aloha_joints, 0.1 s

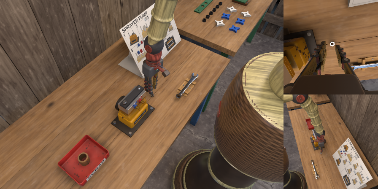R joints 18 40 46 82 2 12 7, 506 -153 72, 0 1 -100, -45 -89 0, 28. Torso joints 454. Camera 354 503 902, 18 -58 -80, -96 -29 0
[0.316, 0.704, 0.803, 1.429, 0.029, 0.204, 0.126, 0.21, 0.454]

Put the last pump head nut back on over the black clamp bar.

[0.329, 0.760, 0.815, 1.389, 0.025, 0.167, -0.023, 0.21, 0.455]
